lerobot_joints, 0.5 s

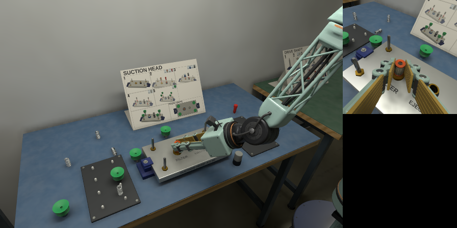R joints 20 38 115 -116 37 -31, 812 -474 95, 39 -72 -58, -88 -47 0, 24. Torso joints 24. Base. Camera 1161 93 707, -39 -72 -57, -88 47 1
{"j1.pos": 19.6, "j2.pos": 37.9, "j3.pos": 114.5, "j4.pos": -115.9, "j5.pos": 37.4, "j6.pos": -30.7, "grip.pos": 14, "t1.pos": 23.7, "forward.pos": 0.0, "left.pos": 0.0, "turn_left.pos": 0.0}

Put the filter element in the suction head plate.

{"j1.pos": 19.6, "j2.pos": 38.2, "j3.pos": 114.7, "j4.pos": -116.7, "j5.pos": 37.8, "j6.pos": -29.8, "grip.pos": 8, "t1.pos": 23.7, "forward.pos": 0.1, "left.pos": 0.0, "turn_left.pos": 0.0}
